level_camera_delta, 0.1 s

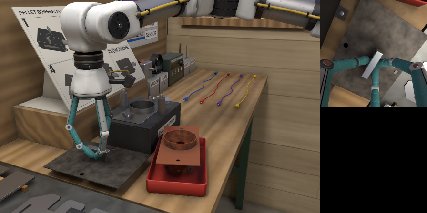R -147 329 589, 0 100 0, -41 -1 -91, 9, tips 0 -15 200, 5 7 198, -5 7 198. Base. Camera 1236, 0 34 94, 100 0 0

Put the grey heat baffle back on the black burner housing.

R500484500500500500491t500513496i493492496m507492497 B500500500
